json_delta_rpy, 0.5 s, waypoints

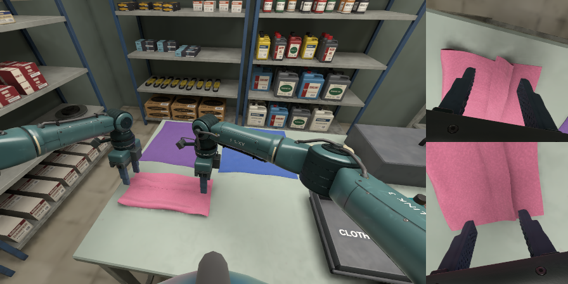R 494 25 50, -16 3 -99, 98 -15 -16, 53. L 529 285 48, -17 4 -98, 97 -15 -17, 54. Base. Head 0 40. Camera 114 0 546, 77 0 -64, 0 -100 0

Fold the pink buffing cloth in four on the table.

{"right": {"position": {"x": -63.1, "y": 8.1, "z": -13.1}, "rotation": {"roll": -1.1, "pitch": -9.6, "yaw": 0.0}, "grip": 0.45}, "left": {"position": {"x": -60.1, "y": 1.4, "z": -12.1}, "rotation": {"roll": -1.7, "pitch": -10.2, "yaw": -0.3}, "grip": 0.46}, "base": {"forward": -0.1, "left": -0.1, "turn_left": 0.0}, "head": {"pan": 0.0, "tilt": 0.1}}
